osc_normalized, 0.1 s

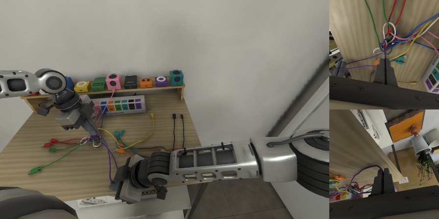R 209 251 29, -23 68 -70, -94 -33 0, 2. L 310 404 100, 8 -22 -97, 94 34 0, 2. Base. Head 25 42. Camera 116 35 503, 67 31 -67, 42 -91 0

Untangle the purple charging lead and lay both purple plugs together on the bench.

[-0.001, -0.018, 0.000, -0.006, -0.004, -0.004, 1.00, 0.000, 0.000, 0.000, 0.000, 0.000, 0.000, 1.00, 0.000, 0.000, 0.000, 0.000, 0.000]
